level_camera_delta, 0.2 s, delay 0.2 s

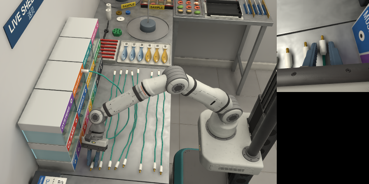R -201 1163 640, -14 77 -62, -98 0 21, 24. Base. Camera 1181, 1 73 68, 100 -1 0

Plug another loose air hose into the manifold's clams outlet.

R500503499500500500477 B500500500
